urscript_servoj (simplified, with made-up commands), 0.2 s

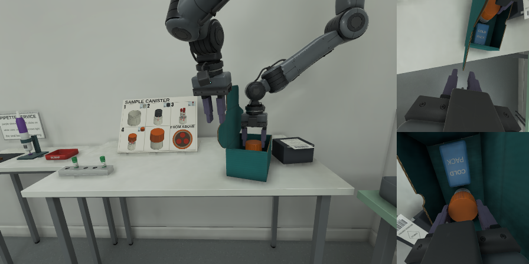R joints -5 -1 -38 65 7 -62 -73, 276 -31 81, 0 1 -100, 96 27 0, 62. L joints -15 29 -11 105 -68 -52 12, 279 220 231, 6 -22 -97, -96 -27 0, 26. Torso joints 763. Base. Camera -29 652 330, 64 -73 -25, -76 -65 -6
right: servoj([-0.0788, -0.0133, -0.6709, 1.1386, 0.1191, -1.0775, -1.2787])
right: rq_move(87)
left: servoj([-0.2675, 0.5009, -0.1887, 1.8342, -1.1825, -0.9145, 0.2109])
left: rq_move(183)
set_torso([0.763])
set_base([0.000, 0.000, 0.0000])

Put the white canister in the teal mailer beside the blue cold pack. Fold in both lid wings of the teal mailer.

right: servoj([-0.0712, -0.0182, -0.6686, 1.1149, 0.1154, -1.0633, -1.2771])
right: rq_move(57)
left: servoj([-0.2668, 0.5009, -0.1883, 1.8336, -1.1835, -0.9137, 0.2111])
